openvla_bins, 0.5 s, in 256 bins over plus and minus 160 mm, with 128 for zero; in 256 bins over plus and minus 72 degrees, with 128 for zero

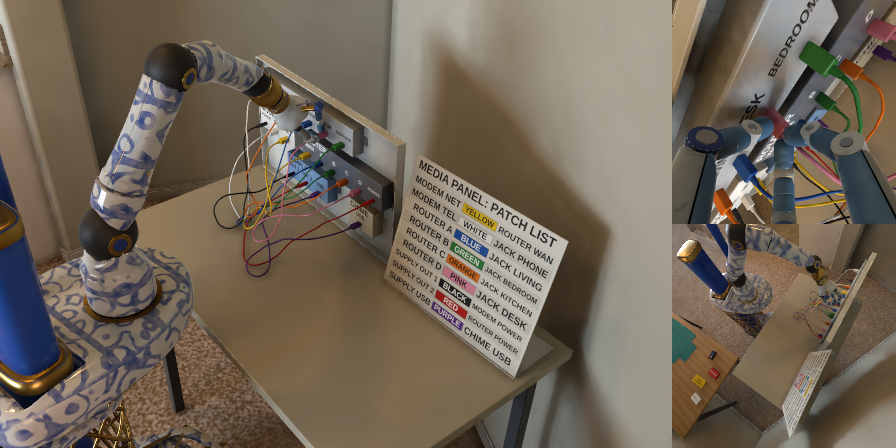R -52 -224 1891, 53 39 76, -59 80 0, 8, tips 0 -19 147, 6 5 143, -8 4 143. Base. Camera 2030, 0 -80 -60

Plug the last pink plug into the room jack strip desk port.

128 128 128 128 128 128 31 128 128 128 143 139 134 113 138 134 128 128 128
